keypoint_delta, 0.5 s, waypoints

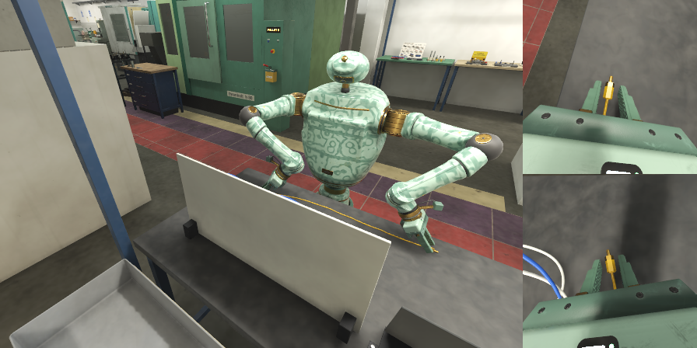R 3 680 984, -62 76 17, 26 0 96, 30. L 578 681 630, 52 77 -38, -60 1 -80, 31. Base. Camera 701, -1 52 86, 100 1 0

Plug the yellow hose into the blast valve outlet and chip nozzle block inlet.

R499506500501501500501500500 L500505500500501500500501500 B500500500
